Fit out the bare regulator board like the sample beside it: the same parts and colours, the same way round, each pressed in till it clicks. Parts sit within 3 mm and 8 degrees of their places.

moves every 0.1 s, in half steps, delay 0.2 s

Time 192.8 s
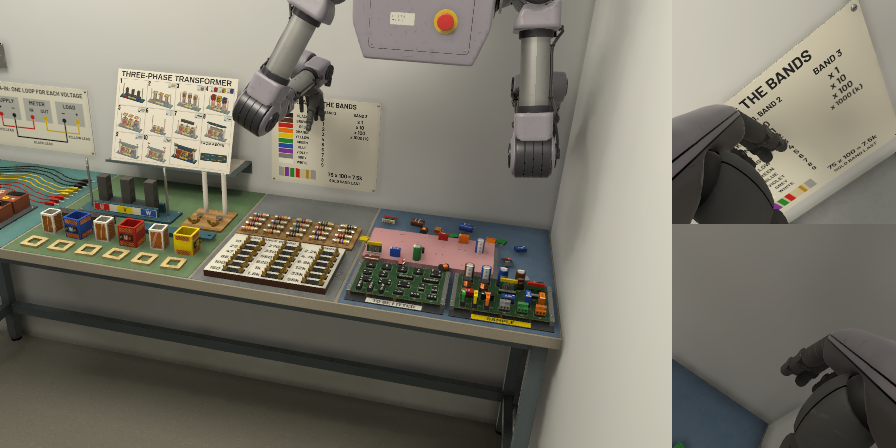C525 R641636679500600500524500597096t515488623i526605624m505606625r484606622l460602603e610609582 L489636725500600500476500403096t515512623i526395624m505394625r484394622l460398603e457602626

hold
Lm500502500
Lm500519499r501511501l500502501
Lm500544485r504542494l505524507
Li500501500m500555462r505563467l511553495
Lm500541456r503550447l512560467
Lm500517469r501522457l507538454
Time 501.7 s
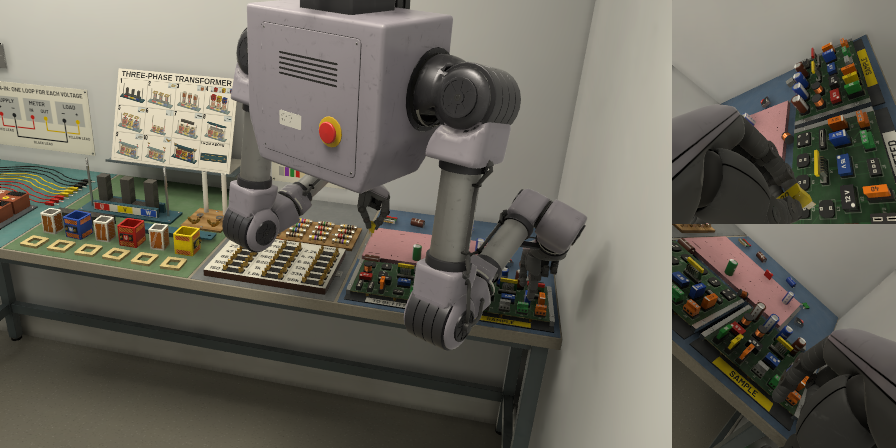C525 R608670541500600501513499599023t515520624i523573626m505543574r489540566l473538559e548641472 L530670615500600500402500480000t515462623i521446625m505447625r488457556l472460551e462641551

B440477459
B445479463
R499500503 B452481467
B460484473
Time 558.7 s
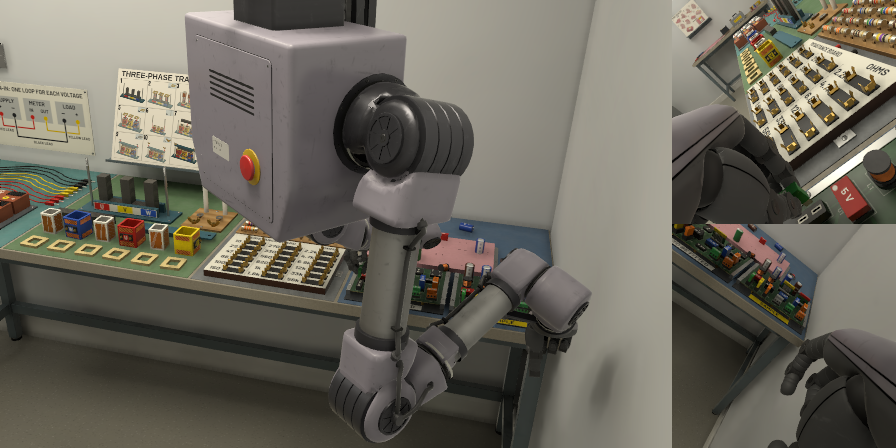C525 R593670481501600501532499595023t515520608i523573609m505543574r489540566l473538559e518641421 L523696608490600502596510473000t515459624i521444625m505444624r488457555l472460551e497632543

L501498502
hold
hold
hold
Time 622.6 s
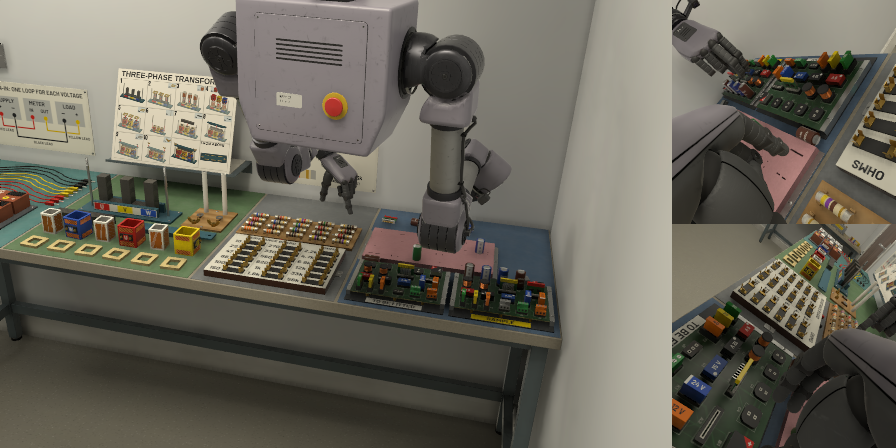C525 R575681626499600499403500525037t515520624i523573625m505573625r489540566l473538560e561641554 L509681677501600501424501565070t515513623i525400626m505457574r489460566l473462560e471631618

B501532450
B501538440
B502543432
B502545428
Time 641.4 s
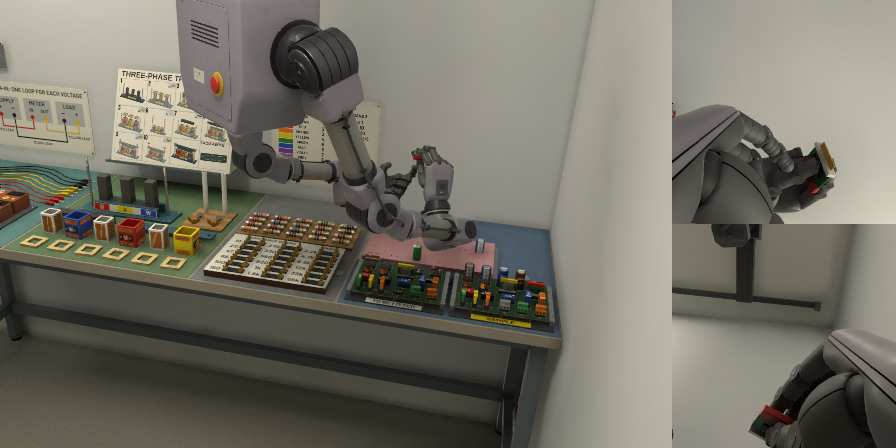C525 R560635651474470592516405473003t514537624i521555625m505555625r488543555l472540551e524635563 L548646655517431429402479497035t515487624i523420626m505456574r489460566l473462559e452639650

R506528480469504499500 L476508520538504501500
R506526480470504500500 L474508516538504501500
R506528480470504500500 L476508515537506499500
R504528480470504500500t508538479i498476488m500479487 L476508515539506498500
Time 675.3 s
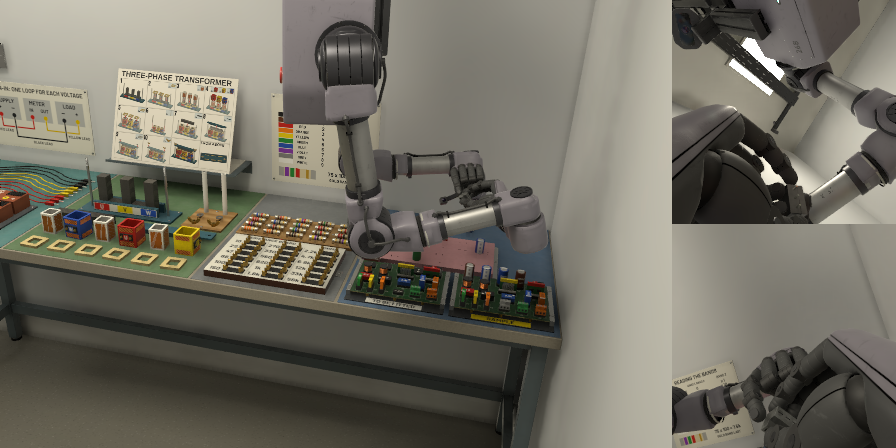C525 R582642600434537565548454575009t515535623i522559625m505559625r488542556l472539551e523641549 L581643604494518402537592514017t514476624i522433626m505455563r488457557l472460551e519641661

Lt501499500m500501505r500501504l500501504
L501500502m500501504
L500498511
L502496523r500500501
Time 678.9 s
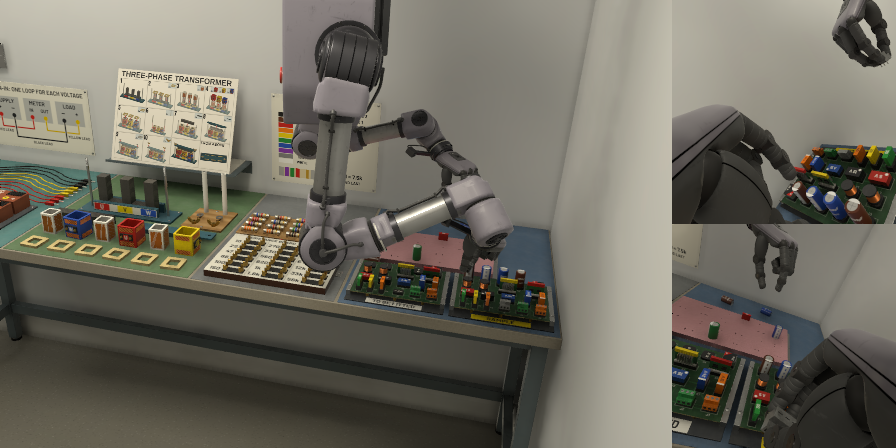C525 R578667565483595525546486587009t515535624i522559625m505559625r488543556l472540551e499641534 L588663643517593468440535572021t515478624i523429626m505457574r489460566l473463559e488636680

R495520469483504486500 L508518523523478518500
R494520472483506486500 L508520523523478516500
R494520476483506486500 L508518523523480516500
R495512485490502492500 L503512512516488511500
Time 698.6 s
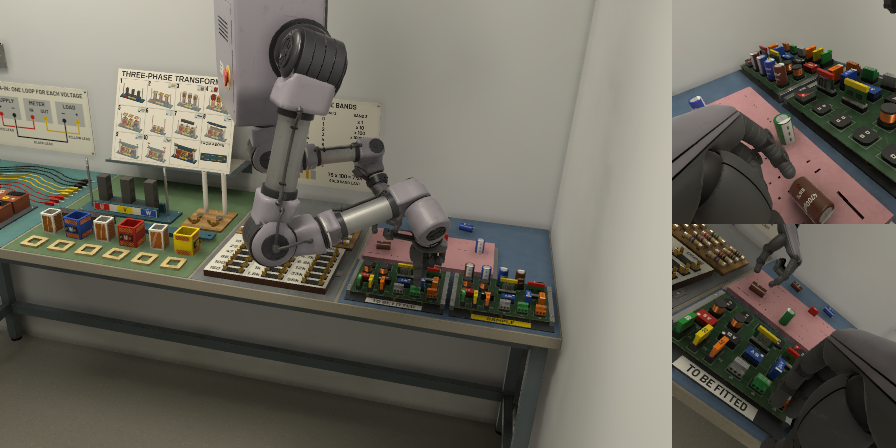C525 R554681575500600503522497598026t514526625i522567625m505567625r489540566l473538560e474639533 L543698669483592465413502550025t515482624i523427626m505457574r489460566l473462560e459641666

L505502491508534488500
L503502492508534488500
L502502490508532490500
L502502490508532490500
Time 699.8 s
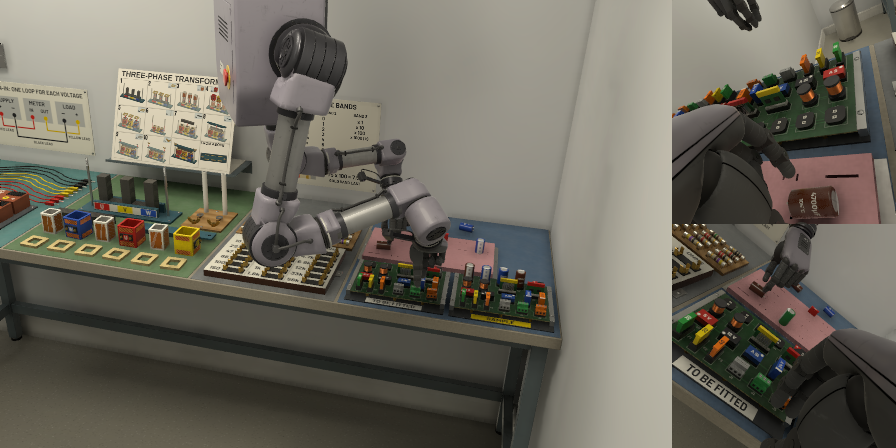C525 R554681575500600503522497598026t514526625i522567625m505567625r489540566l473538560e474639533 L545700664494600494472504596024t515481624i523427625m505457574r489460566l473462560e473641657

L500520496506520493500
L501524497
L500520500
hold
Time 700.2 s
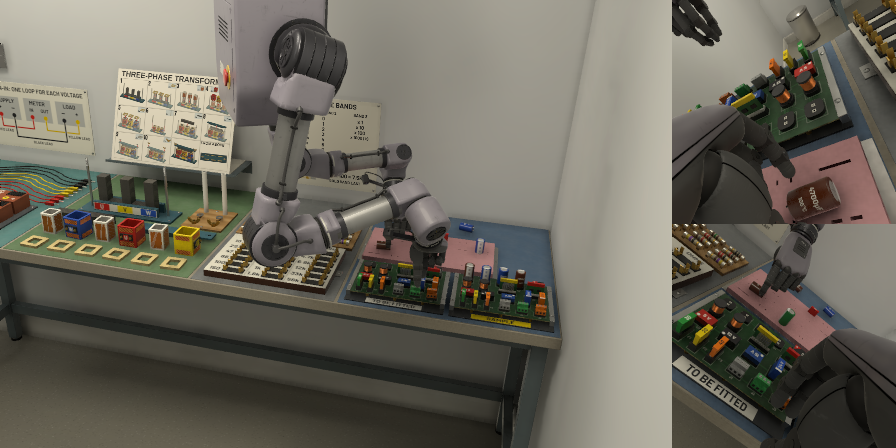C525 R554681575500600503522497598026t514526625i522567625m505567625r489540566l473538560e474639533 L546702662500600500492500600024t515481624i523427625m505457574r489460566l473462560e476641654

hold
Lt500498500i500501500
Lt500495500i500504500
hold
Lt500496500i500504500
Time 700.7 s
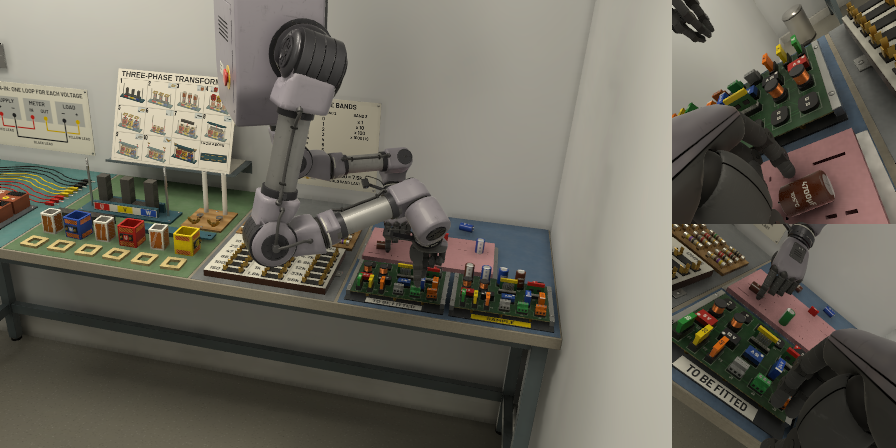C525 R554681575500600503522497598026t514526625i522567625m505567625r489540566l473538560e474639533 L546705662501600500493500600024t515480624i523427625m505457574r489460566l473462560e477640654

Lt500496500i500504500
Lt500496500i500504500
Lt500496500i500504500
Lt500496500i500504500
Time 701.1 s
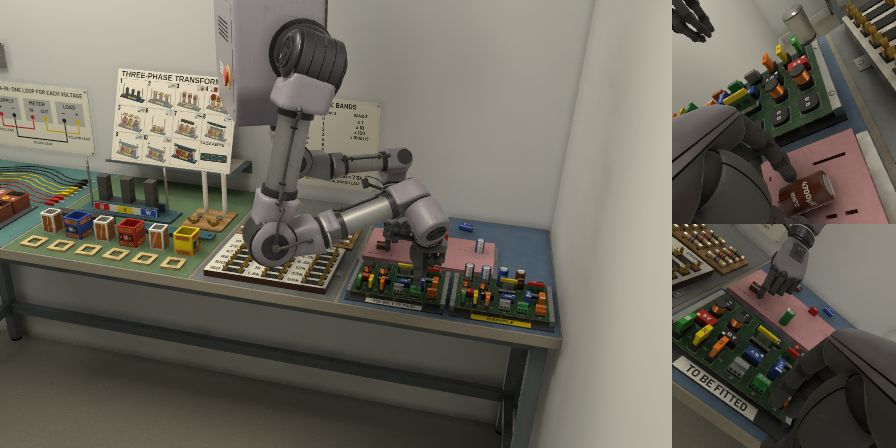C525 R554681575500600503522497598026t514526625i522567625m505567625r489540566l473538560e474639533 L546705662501600500493500600017t515476624i522431625m505457574r489460566l473462560e477640654

Lt500496500i500504500
Lt500498499i500502499
Lt501493498i500506498m500500498r500500498l500500498
Lt501488496i499511496m500500497r500500497
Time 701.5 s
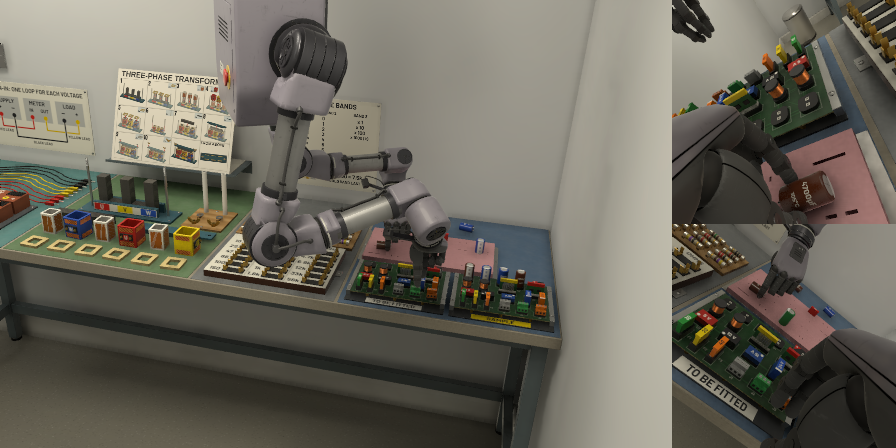C525 R554681575500600503522497598026t514526625i522567625m505567625r489540566l473538560e474639533 L546705662501600500493500600011t515472625i522435626m505457574r489460566l473462560e477640654

Lm500500497l500500497
Lt502488497i499512496m500500497r500500497
Lt502489497m500500497r500500497l500500498
Lm500500497l500500498
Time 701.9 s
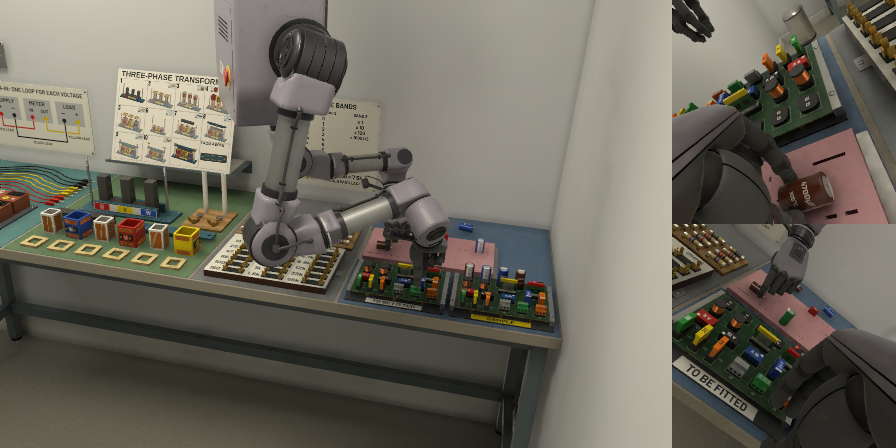C525 R554681575500600503522497598026t514526625i522567625m505567625r489540566l473538560e474639533 L545705662501600500493500600009t514470624i522436625m505457571r489460563l473462557e477640654

Lt503489497m500500497r500500497l500500498
R503498501502500499500t501499500i500501500m500501500 L502496499
R512488512513504501500t501496500i500505500m500505500 L502480499m500500497r500499497l500499498
R523476522524506500500t500494500i501506500m500506500 L504460498499498498500
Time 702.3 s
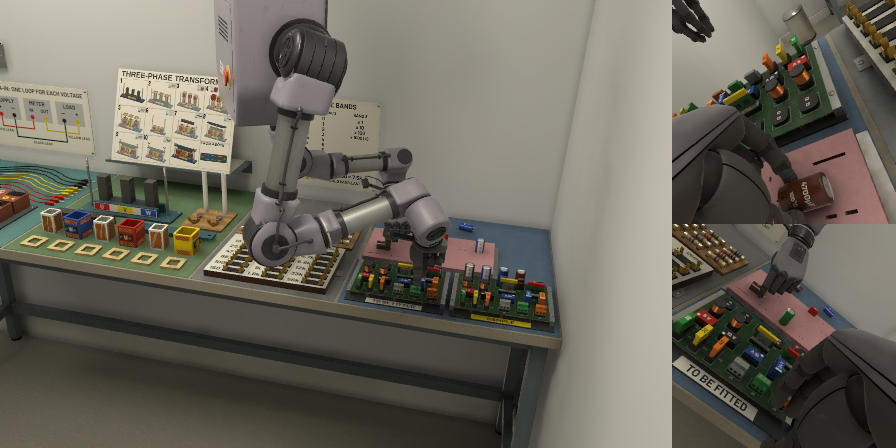C525 R554681575500600503522497598026t514526625i522567625m505567625r489540566l473538560e474639533 L546705662501600500493500600009t514470624i522436625m505456567r489460559l473462555e477640654

R527472525530508500500 L515450495489492490500m500500497r500499498l500499498
R527472527533508501500 L525448493479488483500
R526472530533508501500 L531450495474486481500
R527472527533508501500 L534452493471484480500m500499499r500498499l500499499
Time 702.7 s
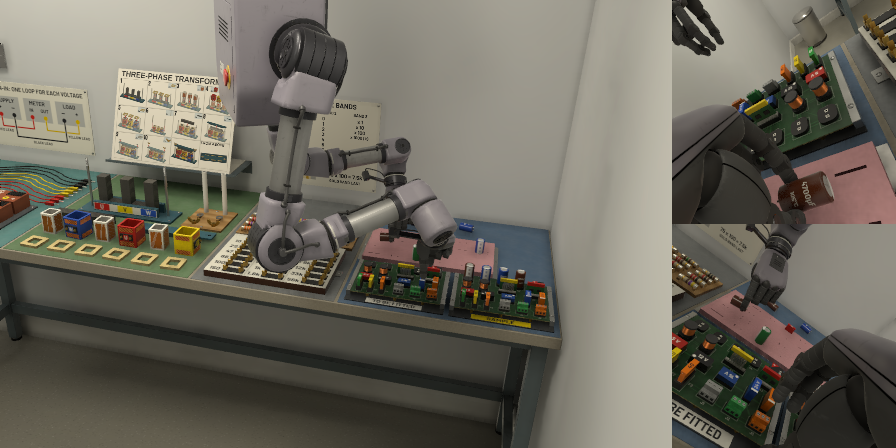C525 R559676580501598521526480594037t515521625i523573625m505573625r489540566l473538560e477639527 L548696661506600495489505599009t515470624i522436625m505456564r488459557l473461552e475641654

R527472527533508501500 L534454493471482480500
R527474527531508501500 L533456490473484479500
R526474528530508500500 L533456490472484477500
R526474528530508500500 L533456492472484477500
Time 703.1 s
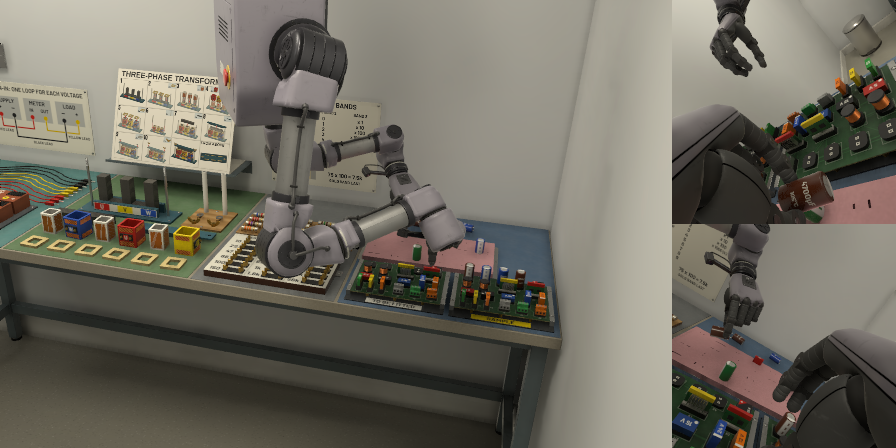C525 R565670587502590543531458585038t515520625i523573625m505573625r489540566l473538560e482638519 L556686659522595477480527594009t515470624i522436625m505456563r488457556l472460551e471641662

R526474528533508501500 L532456492472482477500
R528474529533508501500 L533456492473482479500
R526474528530508500500 L533458490473484479500
R526474530532508499500 L534456489472484477500
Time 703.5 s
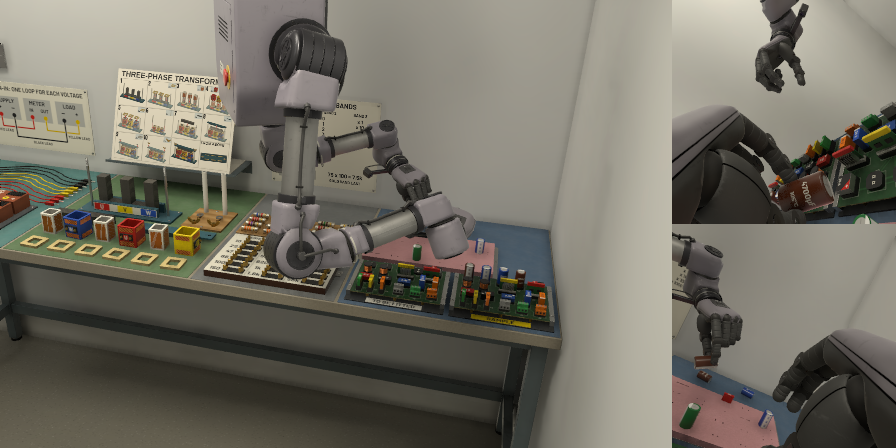C525 R570665593505579561535442573038t515520625i523573625m505573625r489540566l473538560e486638517 L563677657538585464475546585009t515470624i522436625m505455563r488457556l472460551e467640667

R526474530533508501500 L534456489472484477500
R526474530533508501500 L534458489472484477500
R526476530531506501500 L533458490473484479500
R526476530531508501500 L534458489473482479500
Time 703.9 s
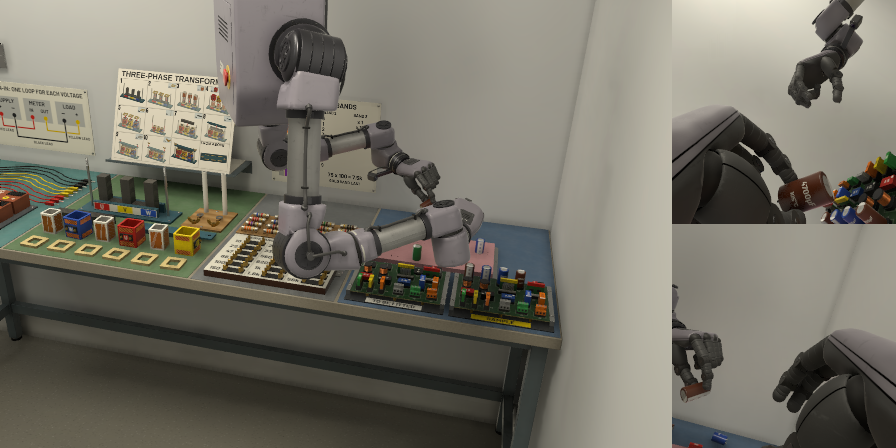C525 R577657600510561579540425553038t515520625i523573625m505573625r489540566l473538560e490638519 L572666653557568453475568569009t515470624i522436625m505455563r488457556l472460551e465640669

R526474530530508500500 L534458487473484479500
R526474530532508499500 L534458487472484477500
R527476532533508501500 L536456488472484477500
R527476532531508501500 L535458486473484479500
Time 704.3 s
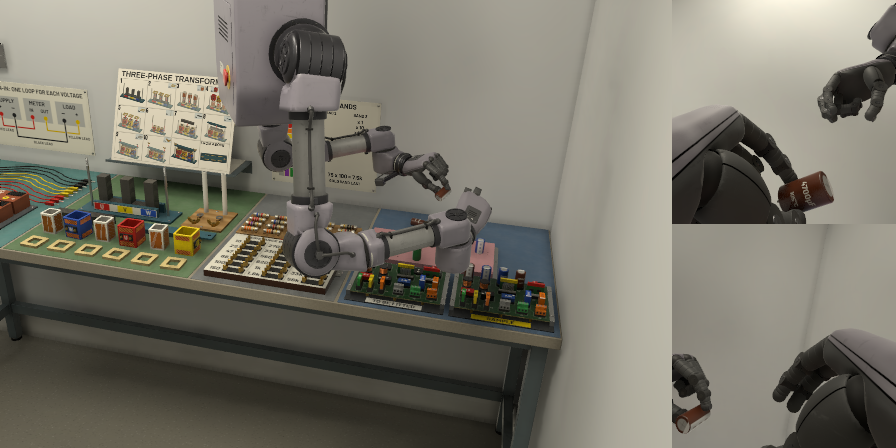C525 R583651607515541590542415532038t515520625i523573625m505573625r489540566l473538560e494640524 L580656651572548449479584550009t515470624i522436625m505455563r488457556l472460551e466640668

R526476530531508501500 L534458487473484479500
R526474530531508501500 L534458487473482479500
R525474532530508500500 L535458486473482479500
R525476532530506500500 L535458486473484479500
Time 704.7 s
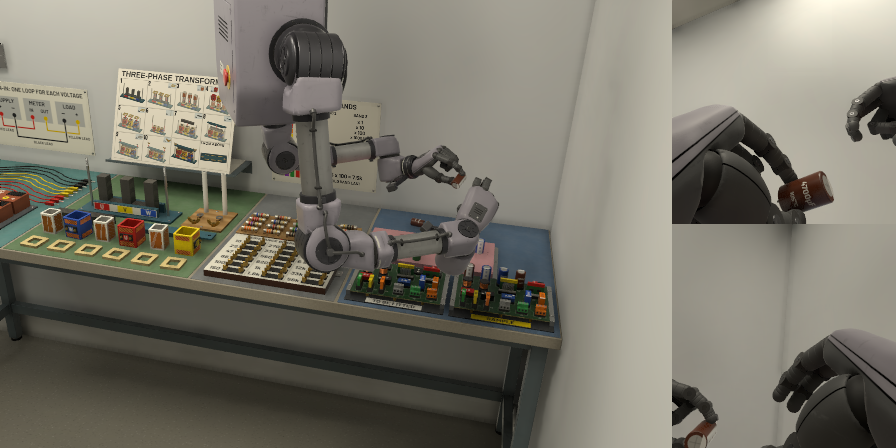C525 R589645614520518596544410508038t515520625i523573625m505573625r489540566l473538560e499641532 L588645648584525451489595530009t515470624i522436625m505455563r488457556l472460551e469641664

R525476532531506501500 L535458486473484479500
R525476532531508501500 L537458484473484479500
R525478532530508500500 L537458484475484478500
R525478532529508500500 L535460484475484478500
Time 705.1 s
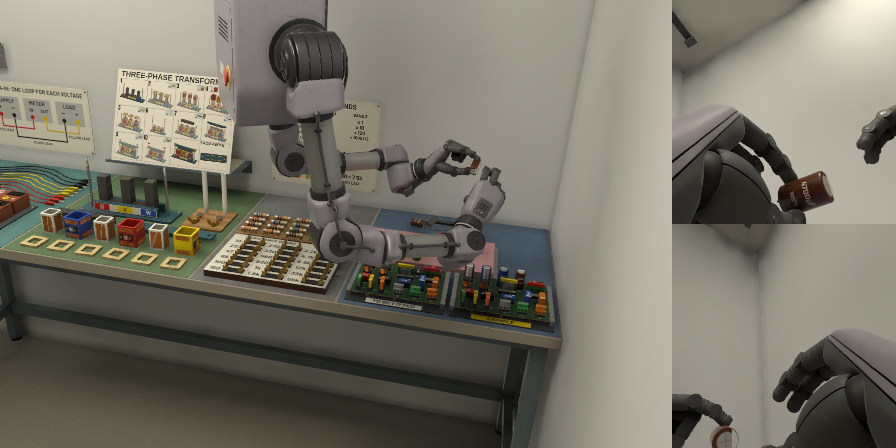C525 R595639621526496597543411485038t515520625i523573625m505573625r489540566l473538560e506641543 L596636645591503460501600509009t515470624i522436625m505455563r488457556l472460551e475640658

R516484521518504501500 L523476492484490488500
L505492498
L497500499
hold
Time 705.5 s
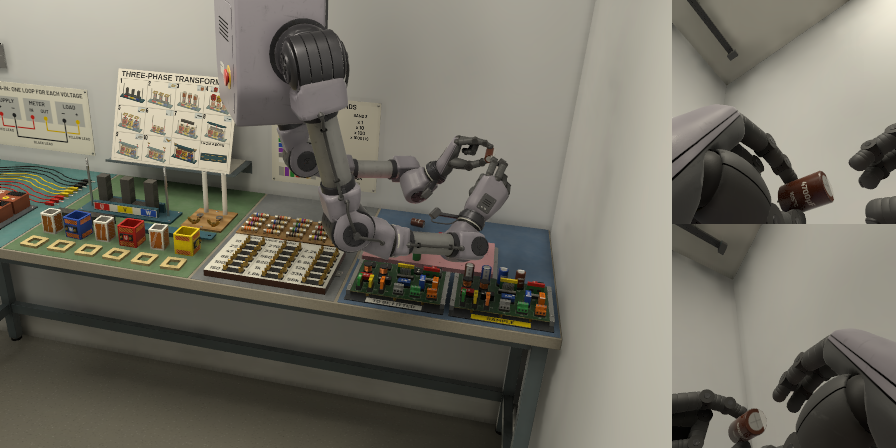C525 R600634626530479593542415468038t515520625i523573625m505573625r489540566l473538560e512640552 L602628643594487469512599495009t515470624i522436625m505455563r488457556l472460551e484639653

R501498502499500498500
R502486519501498493500
R502474539501498488500
R504474542500498491500
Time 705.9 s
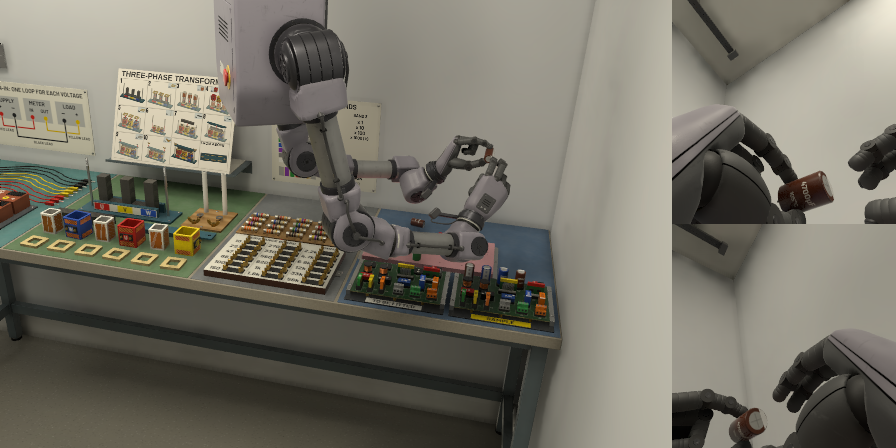C525 R599634627529479593542415468038t515520625i523573625m505573625r489540566l473538560e512640553 L602628643594487469512599495009t515470624i522436625m505455563r488457556l472460551e484639653

R502486530500498496500
R502494514
hold
hold
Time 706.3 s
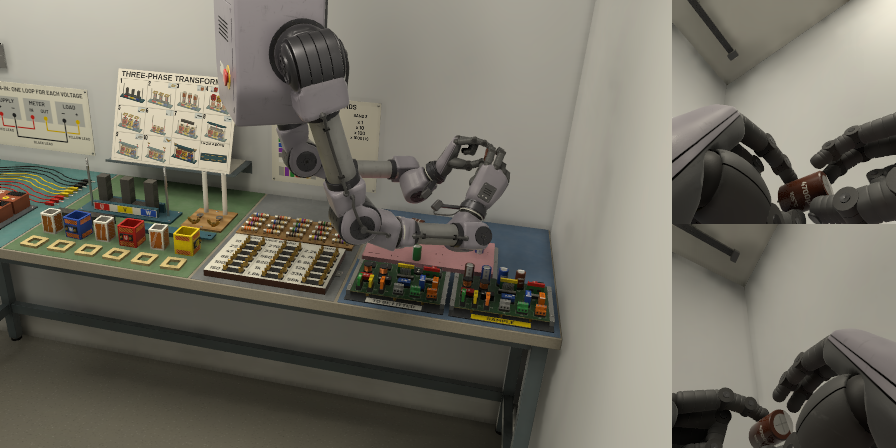C525 R600630634527477594537413468038t515520625i523573625m505573625r489540566l473538560e516638558 L602628643594487469512599495009t515470624i522436625m505455563r488457556l472460551e484639653

Rt500504500i500498500m500498500
Rt500507500i500495500m500495500
Rt500507500m500495500
Rt500506500i500495500m500495500
Rt500505500i500495500m500495500
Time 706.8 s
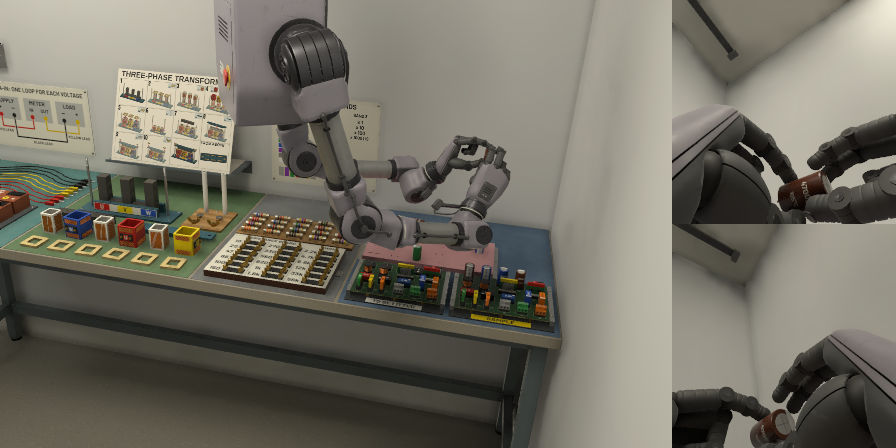C525 R600629634527477594537413468033t515523625i523571625m505571625r489540566l473538560e516638559 L602628643594487469512599495009t515470624i522436625m505455563r488457556l472460551e484639653

Rt500505500i500495500m500495500
Rt500500499i500495500m500494500
Ri500495500m500499500 Lt504489497
Ri499495500
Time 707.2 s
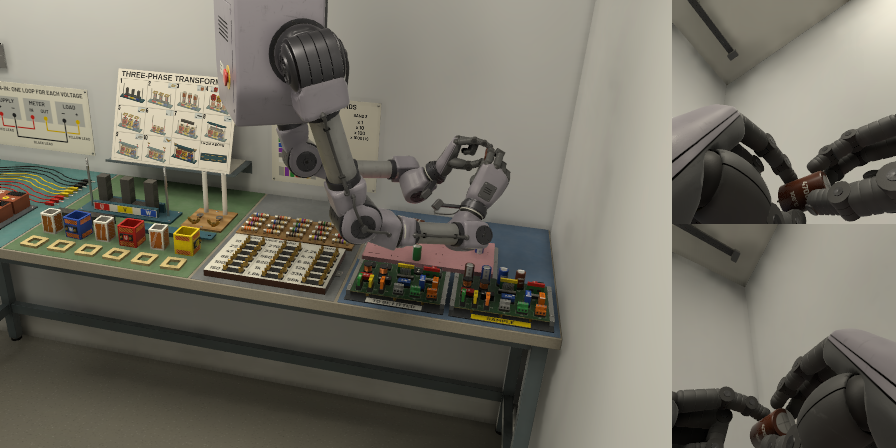C525 R600630634527477594537413468021t515529625i522565625m505565626r489540566l473538560e516638559 L602628643594487469512599495009t515470624i522436625m505455563r488457556l472460551e484639653

Rt501502500i500499500m500498499
Rt502518495i499493497m500490496r500500499l500500498
Rt503531488i499486494m500484493r500500497
Rt503532487i499485494m500484493l500500497
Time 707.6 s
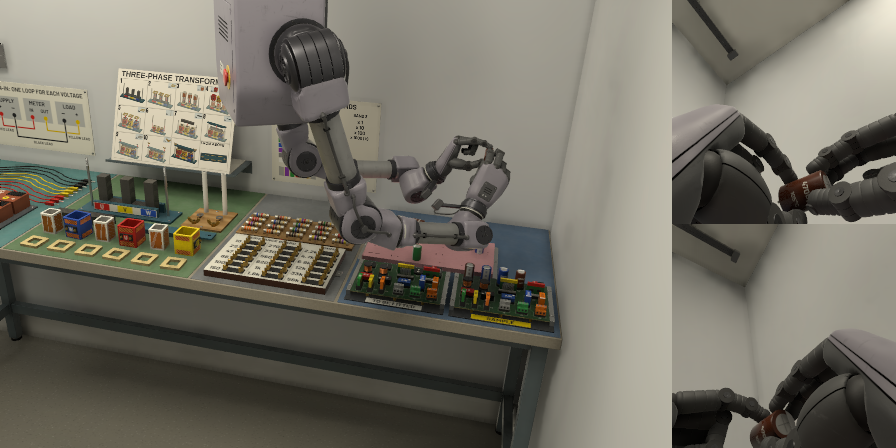C525 R600629634527477594537413468020t515527624i522562626m505564626r489540566l473538560e516638559 L602628643594487469512599495010t515470624i522437625m505455563r488457556l472460551e484639653

Ri499484494r500500497
Rm500483492r500500497l500500498
Rt504531487l500500498
Rt504532486i499483493m500482492r500500497l500500498
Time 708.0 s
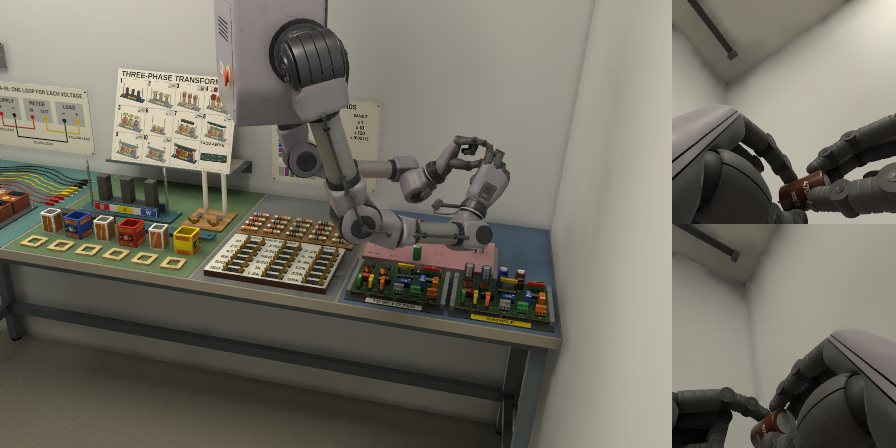C525 R600629634527477594537413468016t515531624i522561625m505563625r489540562l473538556e516638559 L602628643594487469512599495010t516470624i522437625m505455563r488457556l472460551e484639653

Rt504533485m500482491l500500498 Lt501491498i499509498
Rt504534485i499482493m500481491r500501497l500501498 Lt501497499i500503499
Rt505535484l500501498 Lt500501500i500499500
Ri498481492r500501498l500501498
Rt505536483m500480490r500501499l500501498 Li500499500
Rt505537482r500501499 Lt501500500i500499500
Lt500503500i500497500
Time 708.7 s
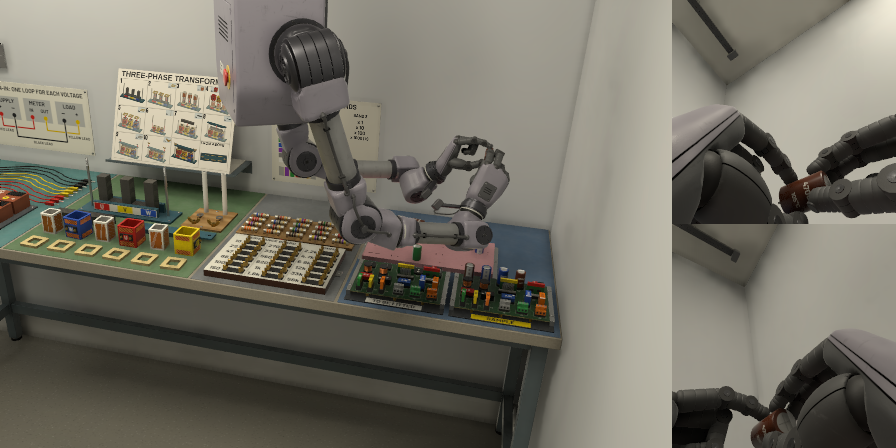C525 R600629634527477594537413468016t514531624i522561625m505563625r488541557l473539552e516638559 L602628643594487469512599495012t515473624i522435625m505455563r488457556l472460551e484639653

Rt506538481i498480491m500479489r500501499l500501499 Lt500506500i500494500m500501503r500501503l500501502
Ri498479491m500478489 Lt500506500m500501507r500503506l500501504
Rt506539480 Lt500504500m500502507r500503507l501502505
L496502502m500500506r500502506l500501505
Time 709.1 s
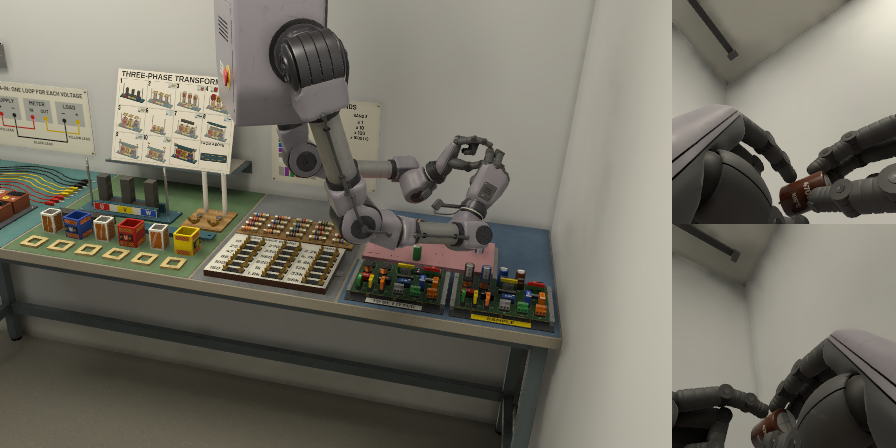C525 R600630634527477594537413468015t514531624i522561625m505563625r488542556l472540551e516638559 L602628643594487469512599495018t515477624i522431625m505456565r488458557l472461552e484639653

L483504510m500500505r500500504l500501504
L469510525502500499500r500500503
L478520554508500503500
L497530582511500506500
